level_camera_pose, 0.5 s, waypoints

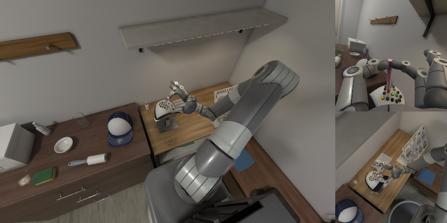R 4 591 551, -94 -20 27, 32 -27 91, 3, tips 0 -17 158, 30 94 176, 0 9 161, -30 95 177. Camera 1709, 0 80 60, 100 0 0
R501648388406480527532473591003t500500500i500500500m500500500r500500500

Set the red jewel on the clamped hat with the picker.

R501650389406480527532473591000t500508495m500486491
